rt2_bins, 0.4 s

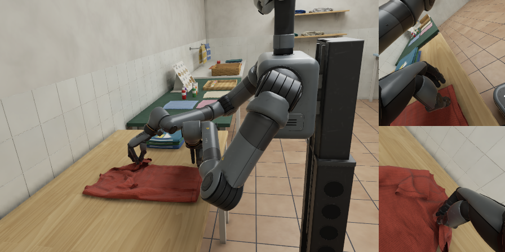R 639 -54 53, 6 3 -100, 93 36 7, 0, tips 14 38 124, 24 49 125, 6 53 125, -13 48 121. L 366 -83 36, 0 0 -100, -14 99 0, 36, tips 16 -20 123, 26 -73 125, 6 -73 125, -15 -74 121. Base. Camera 132 970 586, 23 -92 -33, -97 -22 -7

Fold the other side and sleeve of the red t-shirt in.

0 128 128 128 128 128 128 255 128 128 128 128 128 128 128 128 128 128 128 128 128 128 123 128 128 128 155 128 128 128 128 128 128 128 128 128 128 128 128 128 128 128
